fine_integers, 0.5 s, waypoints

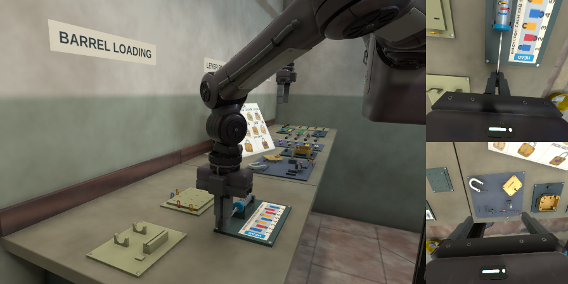R 417 -315 287, 0 0 -100, 0 -100 0, 110. L 396 345 42, 0 0 -100, -100 2 0, 6. Base. Camera 185 856 325, 42 -89 -19, -90 -43 3
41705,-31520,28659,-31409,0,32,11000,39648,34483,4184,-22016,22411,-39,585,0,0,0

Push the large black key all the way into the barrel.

41713,-31495,28664,-31405,-1,17,11000,39599,33765,4241,-22007,22407,-46,0,-1,-4,0
